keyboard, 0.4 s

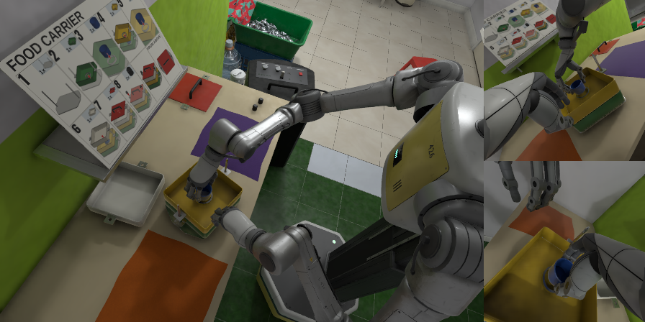R -11 882 442, 2 100 -1, -63 1 -77, 46, tips 13 18 134, 24 81 135, 6 81 135, -12 75 131. L 70 825 307, -22 95 22, 68 31 -67, 26, tips 15 -30 134, 25 -72 135, 7 -72 136, -11 -73 131. Base. Camera 1817, 11 83 54, 99 -14 0

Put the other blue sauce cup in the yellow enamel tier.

R> f6 x15 thumb -1 0 0
